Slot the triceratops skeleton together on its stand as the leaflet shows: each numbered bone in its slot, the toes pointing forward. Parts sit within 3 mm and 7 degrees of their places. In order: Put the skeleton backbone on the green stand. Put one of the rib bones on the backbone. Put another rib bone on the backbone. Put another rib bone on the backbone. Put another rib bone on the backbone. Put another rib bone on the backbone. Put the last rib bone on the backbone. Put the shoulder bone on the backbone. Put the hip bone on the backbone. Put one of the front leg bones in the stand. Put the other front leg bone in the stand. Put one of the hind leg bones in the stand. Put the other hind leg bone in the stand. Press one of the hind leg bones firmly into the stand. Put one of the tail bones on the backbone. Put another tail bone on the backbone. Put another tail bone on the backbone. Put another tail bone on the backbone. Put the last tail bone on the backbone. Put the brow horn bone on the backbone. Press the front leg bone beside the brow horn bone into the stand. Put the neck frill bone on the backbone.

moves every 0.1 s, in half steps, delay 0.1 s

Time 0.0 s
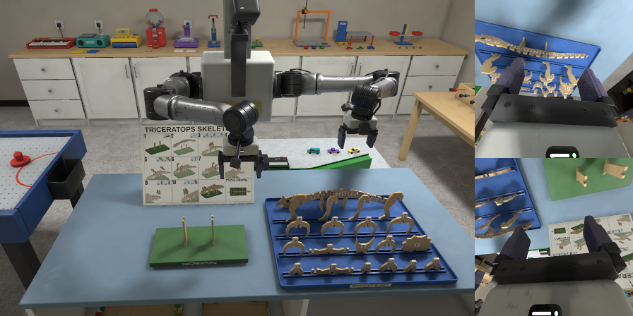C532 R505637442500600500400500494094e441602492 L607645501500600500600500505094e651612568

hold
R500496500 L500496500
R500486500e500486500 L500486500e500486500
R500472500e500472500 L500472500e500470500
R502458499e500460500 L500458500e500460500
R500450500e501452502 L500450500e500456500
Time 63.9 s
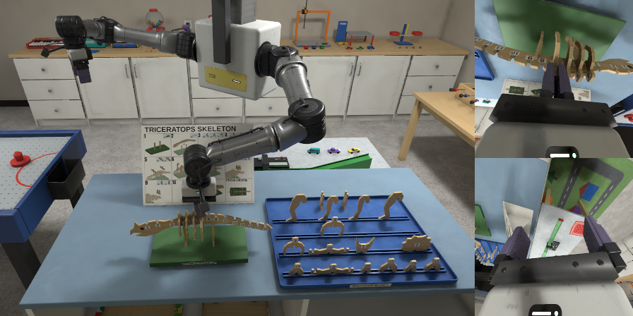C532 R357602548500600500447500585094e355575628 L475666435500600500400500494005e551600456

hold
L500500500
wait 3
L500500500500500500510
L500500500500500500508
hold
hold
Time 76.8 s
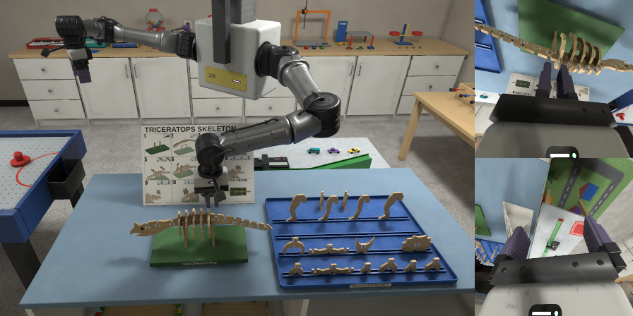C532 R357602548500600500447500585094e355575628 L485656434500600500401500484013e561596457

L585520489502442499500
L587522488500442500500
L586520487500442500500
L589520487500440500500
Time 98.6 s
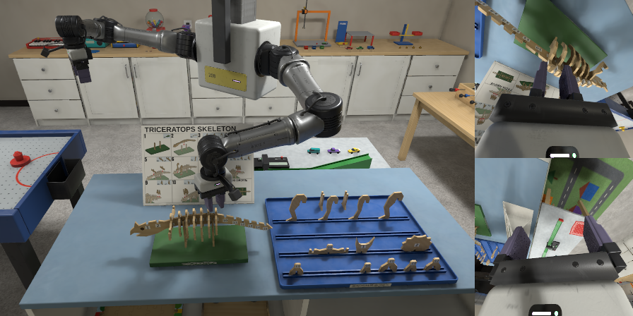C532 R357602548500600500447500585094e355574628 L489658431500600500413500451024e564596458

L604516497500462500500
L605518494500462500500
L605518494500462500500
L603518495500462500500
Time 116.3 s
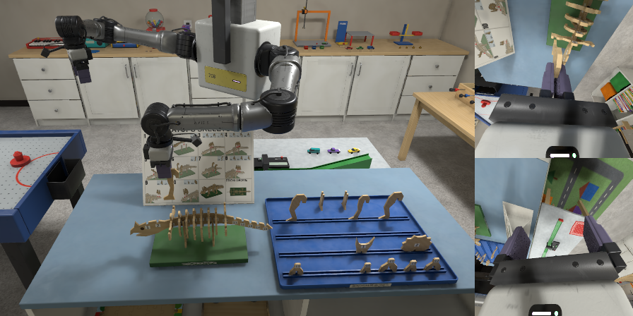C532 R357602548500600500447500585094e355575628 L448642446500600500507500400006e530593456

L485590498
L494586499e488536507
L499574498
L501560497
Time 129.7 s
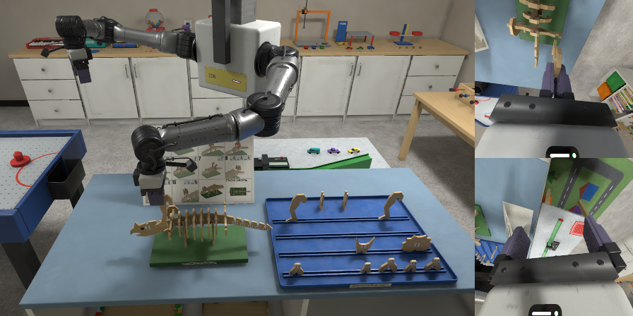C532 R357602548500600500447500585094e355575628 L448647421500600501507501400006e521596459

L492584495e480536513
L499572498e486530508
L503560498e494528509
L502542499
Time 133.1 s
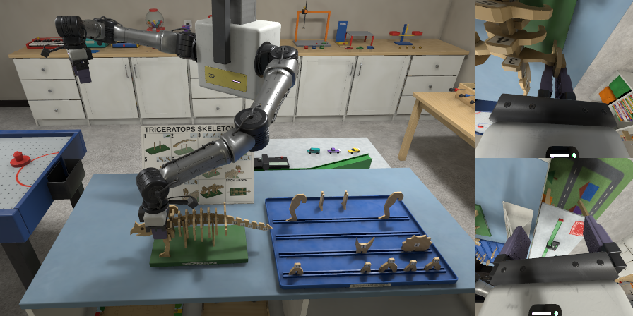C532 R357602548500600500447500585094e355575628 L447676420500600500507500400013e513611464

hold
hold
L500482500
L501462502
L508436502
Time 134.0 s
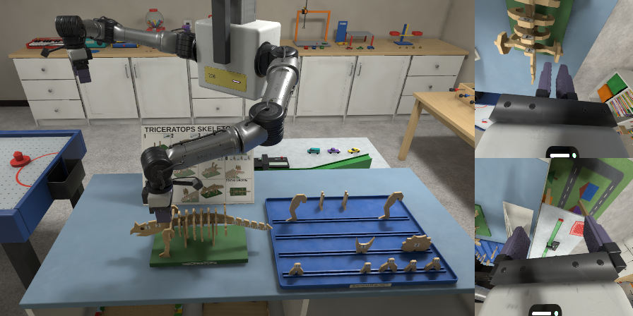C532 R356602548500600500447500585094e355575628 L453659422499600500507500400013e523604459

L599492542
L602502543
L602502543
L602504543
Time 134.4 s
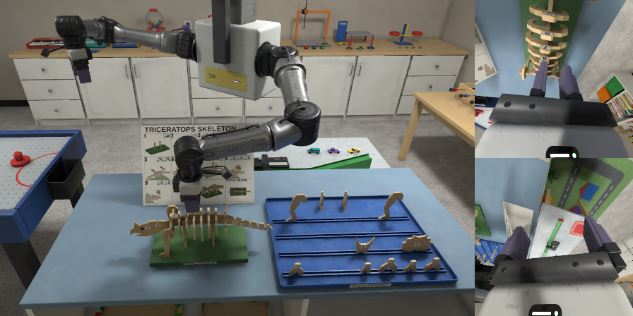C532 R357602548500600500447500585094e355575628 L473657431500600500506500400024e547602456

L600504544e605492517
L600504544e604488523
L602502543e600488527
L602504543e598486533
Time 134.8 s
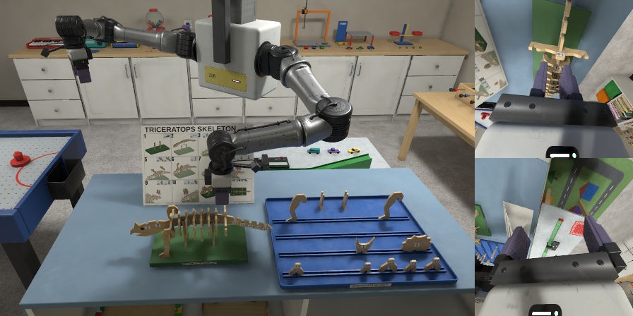C532 R357602548500600500447500585094e355575628 L494657439500600500506500400024e570600460

L602504543
L602504543
L602504543502502499500
L599502542
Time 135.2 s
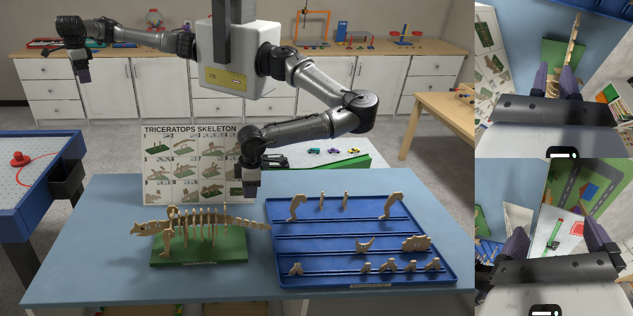C532 R357602548500600500447500585094e355575628 L515658448500600500506500400024e590598468

L599502542
L599502542
L599502542
L593508539
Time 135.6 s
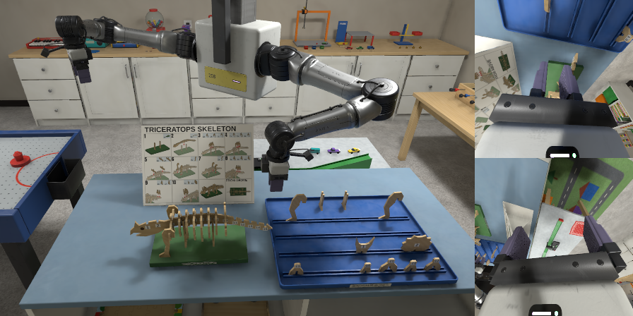C532 R357602548500600500447500585094e355575628 L535658457500600500505500400024e608593480

L581516535
L554530523
L528542511
L508540502
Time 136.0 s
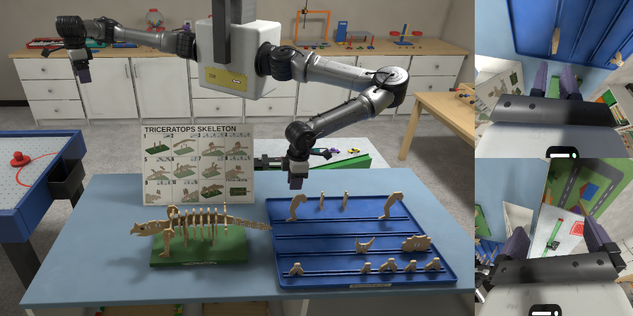C532 R357602549500600500447500585094e355575628 L550663463500600500505500400024e620588493

L500526500
L500512500
hold
hold
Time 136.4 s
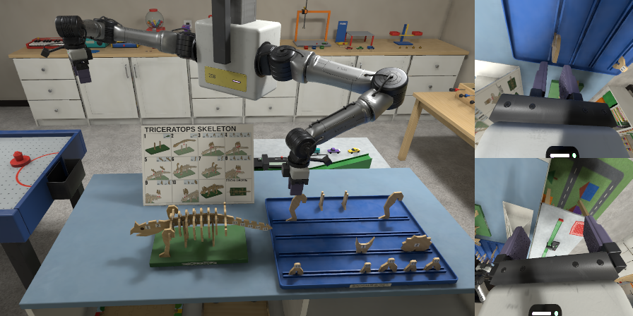C532 R357602548500600500447500585094e355575628 L550668463500600500505500400024e619589492

hold
L500512500
L500526500
L500536500
L500536500
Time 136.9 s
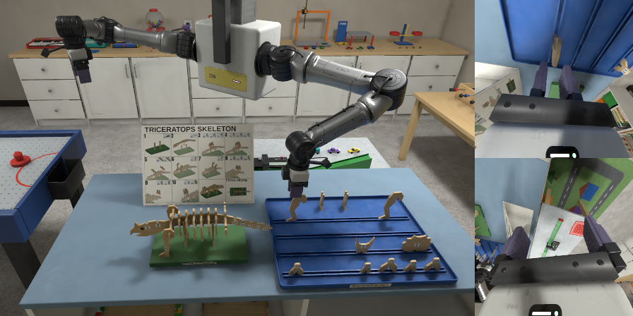C532 R357602548500600500447500585094e355575628 L550671463500600500505500400024e619590491

L500530500
L500520500
hold
hold
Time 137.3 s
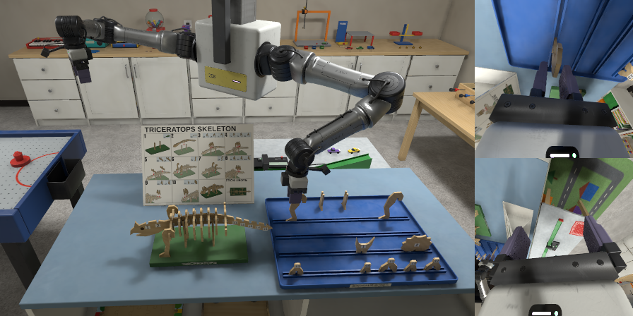C532 R357602548500600500447500585094e355575628 L550677463500600500505500400024e617592489

L500500500
L500500500500500500476
hold
hold
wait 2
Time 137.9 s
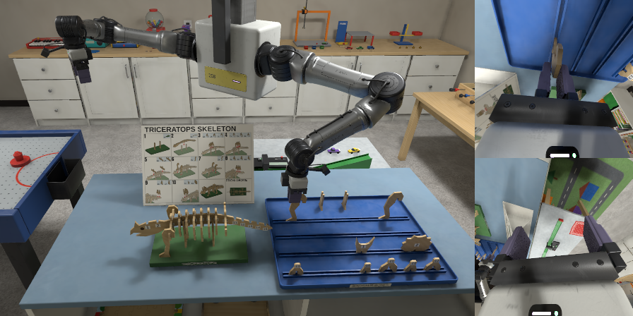C532 R357602548500600500447500585094e355575628 L550677463500600500505500400010e617592489

hold
hold
hold
L500484500
L499464498
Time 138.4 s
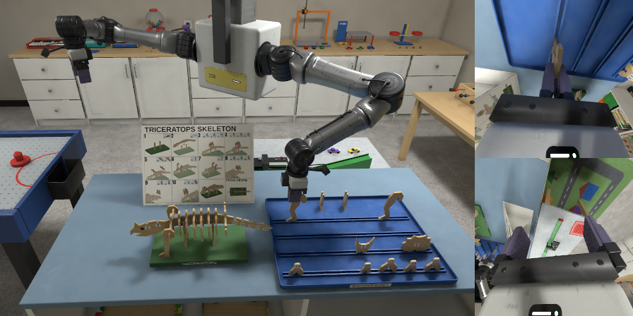C532 R357602548500600500447500585094e355575628 L550677463500600500505500400006e617592489

L489442490
L474434481
L451438462
L433448450
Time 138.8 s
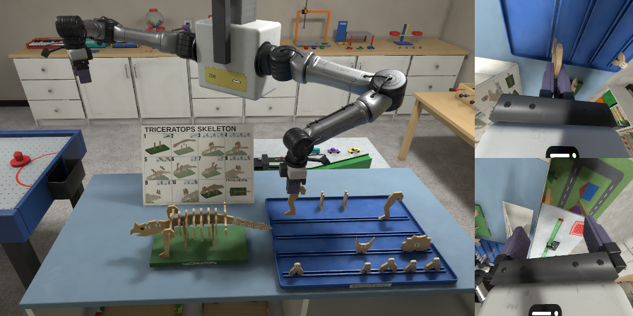C532 R357602548500600500447500585094e355575628 L547665460500600500505500400006e618590490

L424454442e444514441
L424456442e440508441
L421456445
L418456452
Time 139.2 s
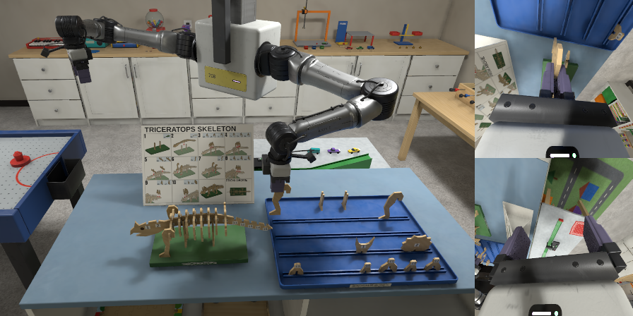C532 R357602548500600500447500585094e355575628 L531655448500600501505501400006e607593479

L413454462
L411452475500498500500
L410452488
L408452501
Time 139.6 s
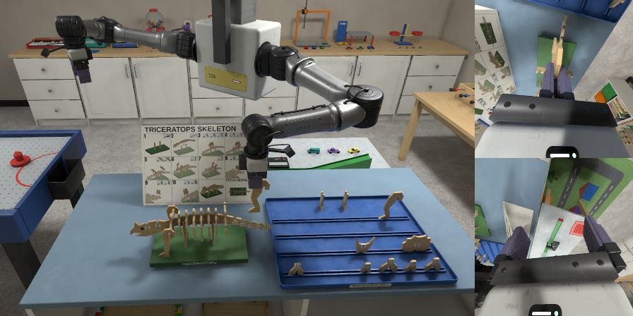C532 R357602548500600500447500585094e355575628 L513645442500600501506501400006e592594468

L407454513
L409462521e423488468
L412488524
L420518524498498501500
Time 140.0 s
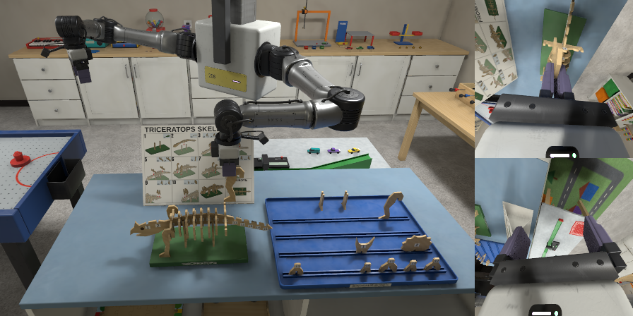C532 R357602548500600500447500585094e355575628 L494637445500600501506501400006e576593461

L445556518
L474584511500500500500
L496592505
L506584501
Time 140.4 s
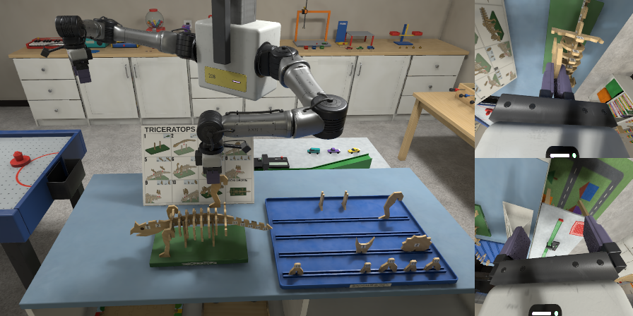C532 R357602548500600500447500585094e355575628 L484649448501600500507500400006e565597458

L506568501
L506556501e502516503
L503540501
L502526499
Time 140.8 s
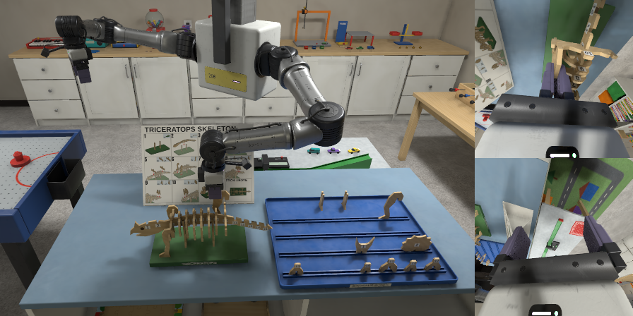C532 R357602548500600500447500585094e355575628 L485663448500600500507500400006e565604459

L500512500
hold
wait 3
L502502499
L503506501
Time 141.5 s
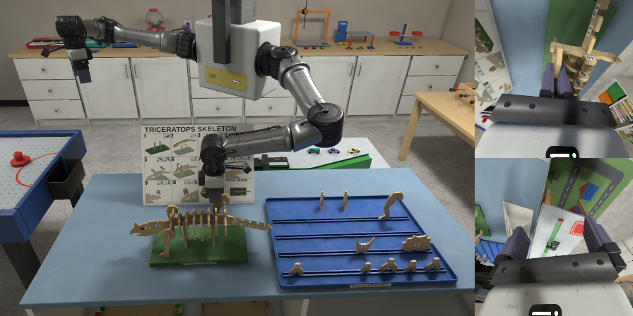C532 R357602548500600500447500585094e355575628 L485665448500600500507500400006e565605459

L503510501
L501512502
L500512500
L500512500
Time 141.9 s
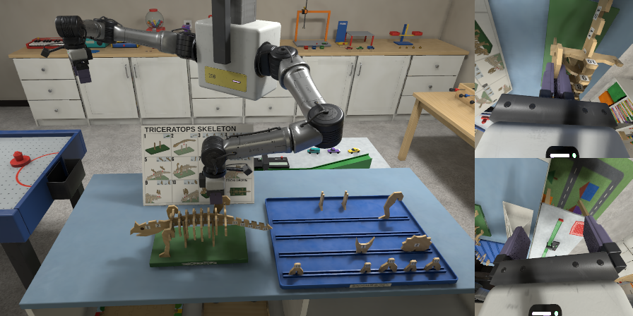C532 R357602548500600500447500585094e355575628 L486667448500600500507500400006e565605459

L502510499
L502510499
L500510500
L500512500
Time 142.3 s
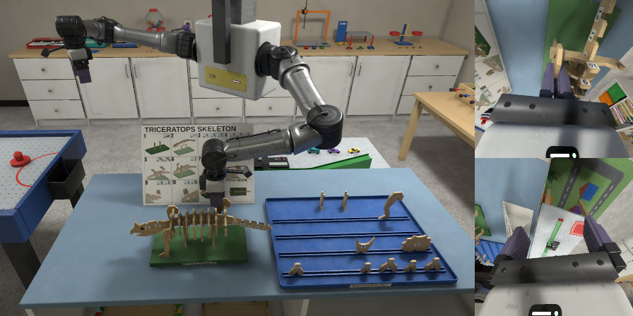C532 R357602548500600500447500585094e355575628 L486669448500600500507500400006e565606460

L500512500
L500512500
L500508500
L500506500
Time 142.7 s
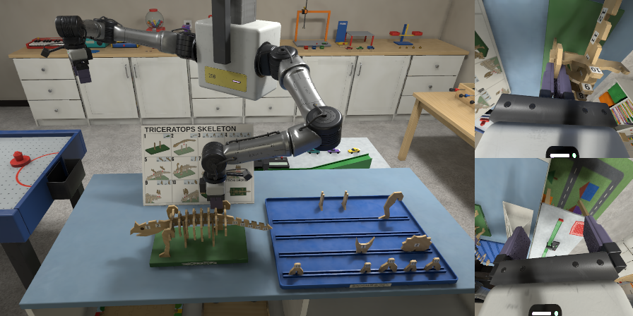C532 R357602548500600500447500585094e355575628 L486672448500600500507500400006e565608460

hold
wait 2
L500500500500500500510
L500500500500500500507
hold
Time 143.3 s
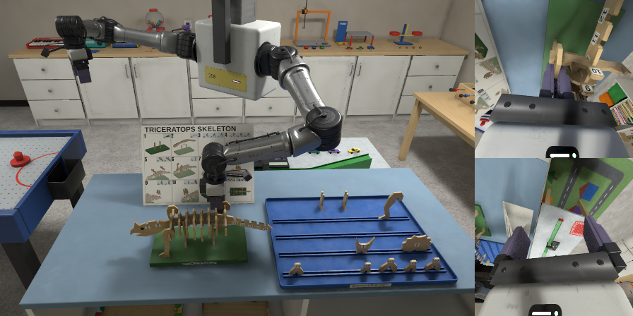C532 R357602548500600500447500585094e355575628 L486672448500600500507500400006e565608460

hold
hold
hold
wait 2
L500484500
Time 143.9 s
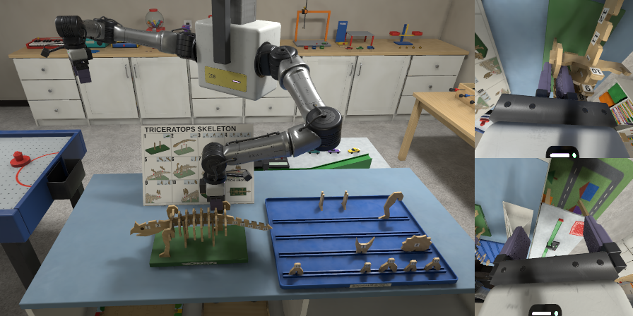C532 R357602548500600500447500585094e355575628 L486672448500600500507500400013e565608460

L503464501
L515444502
L534440505500502500511
L565458509500504500500
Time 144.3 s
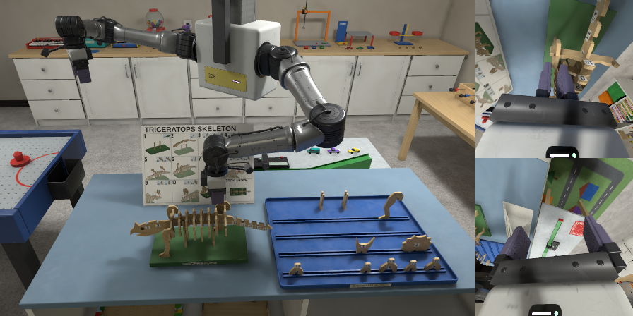C532 R356602548500600500447500585094e355575628 L488664448500600500506500400013e567605460

L591482514502506499500
L606500519502506499500
L606504519500508500500
L603502518500508500500
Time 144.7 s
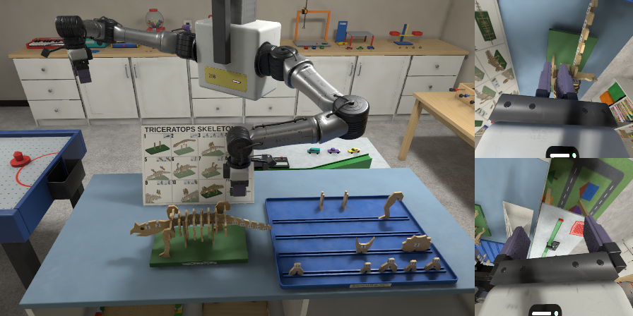C532 R357602548500600500447500585094e355575628 L507661451500600500502500400013e583601465

L605502517500508500500
L605502517500506500500
L605504517502506499500
L605504517502506499500
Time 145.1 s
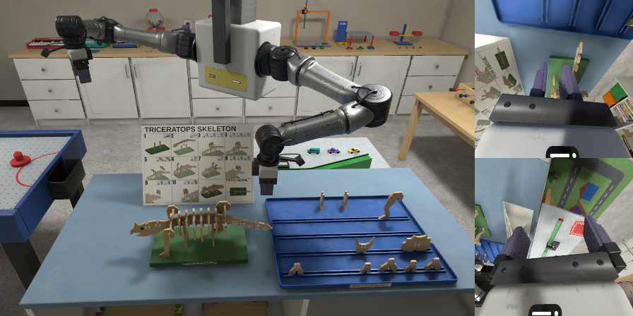C532 R357602548500600500447500585094e355575628 L528661455500600500497500400024e602596476

L604504515500508500500
L605502517500508500500
L605502517500506500500
L605502517500506500500
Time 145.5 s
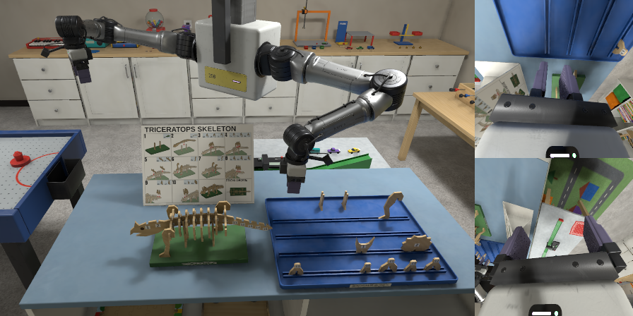C532 R357602548500600500447500585094e355575628 L550662458500600500491500400024e618590490

L605504517500508500500e552468580
L605504517500508500500
L602502516500506500500
L605502517502506499500
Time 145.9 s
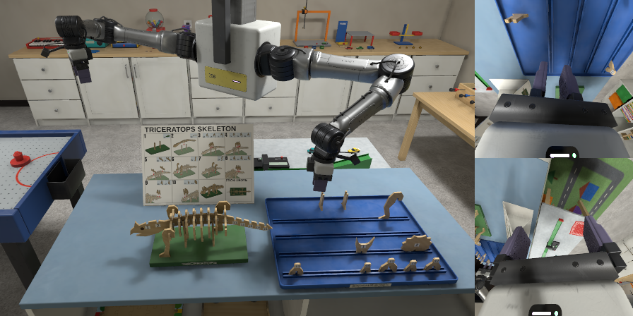C532 R357602548500600500447500585094e355575628 L572662462500600500486500401024e628583506

L602502516500506500500
L597502515500506500500
L585502515500506500500e514482553
L570502510
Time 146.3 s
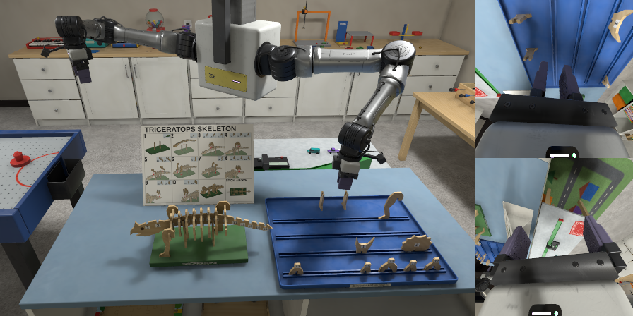C532 R357602548500600500447500585094e355575628 L592663465500600500482500402024e634576521

L556502507499504498500
L539500506
L526500505500502500500
hold
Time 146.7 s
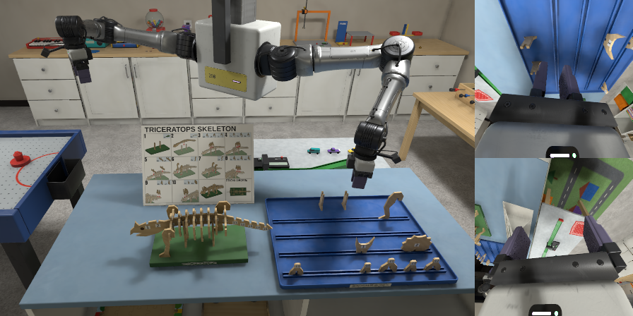C532 R357602548500600500447500585094e355575628 L603663467500600500479500402024e635573527

hold
hold
L500500500
hold
B503502505
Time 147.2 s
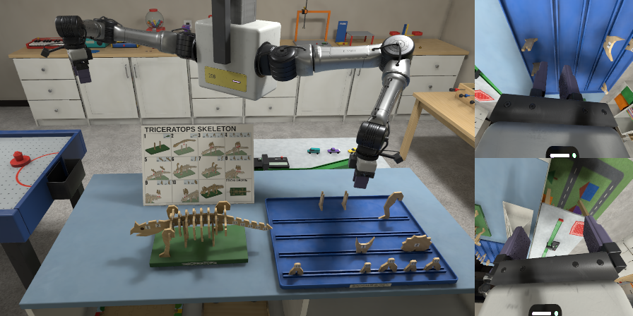C532 R357602548500600500447500585094e355575628 L604663467500600500479500402024e635573528

B512509518
B525518537
B536525553
B543529562
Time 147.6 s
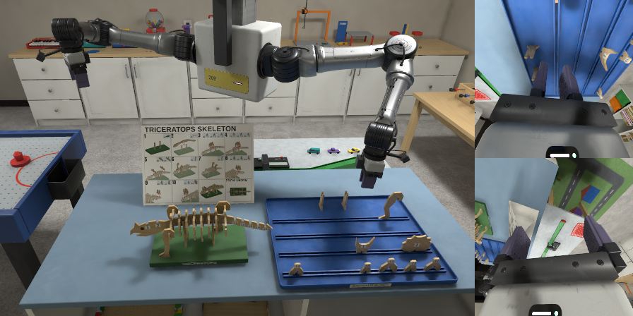C532 R360602531500600500441500581094e354575615 L612663467500600500486500401024e638573529

B544527562
B539521554
B528514539
B514507520
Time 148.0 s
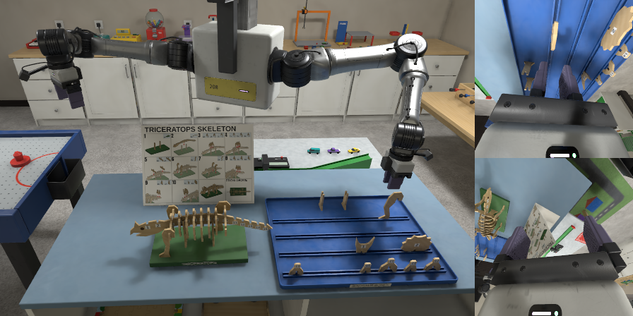C532 R372602487500600500428500570094e352575569 L631663465500600500503500400024e647573533

hold
hold
hold
hold
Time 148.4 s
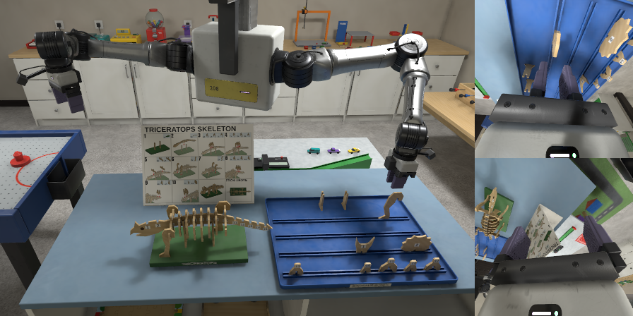C532 R373602483500600500427500568094e352575559 L633663467500600500505500400024e648573534

hold
hold
L498496501
L500494500
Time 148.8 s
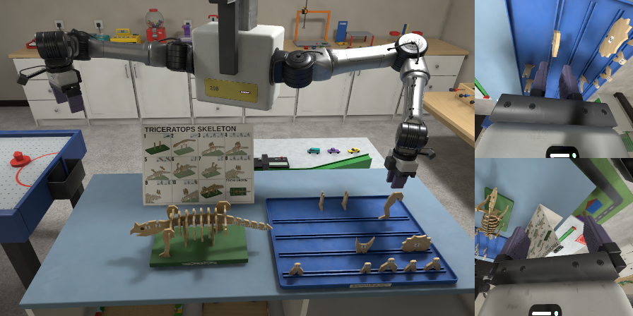C532 R373602483500600500427500568094e352575560 L633663467500600500505500400024e648573534

L500508500
L500526500
L498530501
L500520500
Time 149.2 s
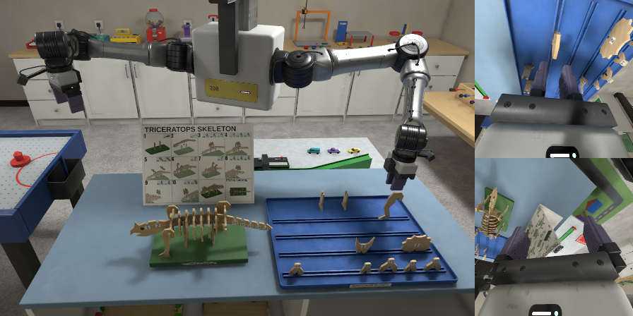C532 R373602483500600500427500568094e352575560 L633666467500600500505500400024e648573533

L501510502
hold
hold
hold
L500512500
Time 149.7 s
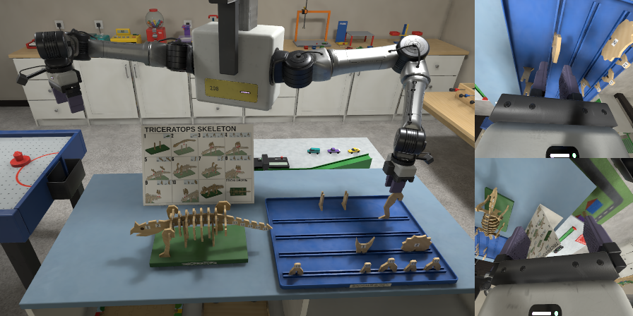C532 R373602483500600500427500568094e352575560 L633668467500600500505500400024e648574532

L500526500
L500536500
L501536502
L501530502
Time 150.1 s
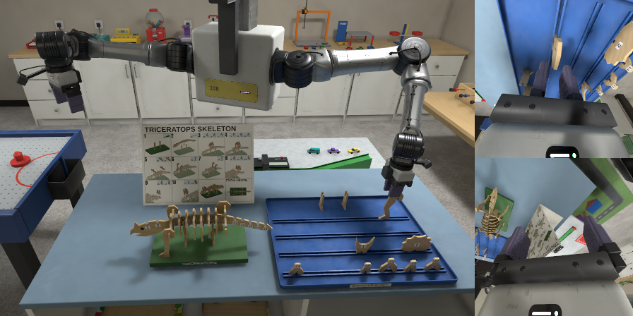C532 R373602483500600500427500568094e352575560 L633673467500600500505500400024e648575529

L500520500
hold
hold
hold
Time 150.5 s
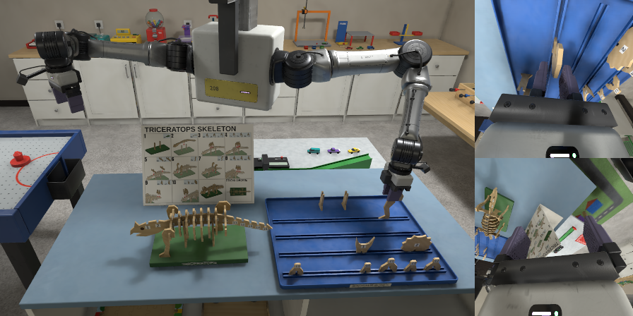C532 R373602483500600500427500568094e352575560 L633677467500600500505500400024e648576526

L500500500500500500476
hold
hold
hold
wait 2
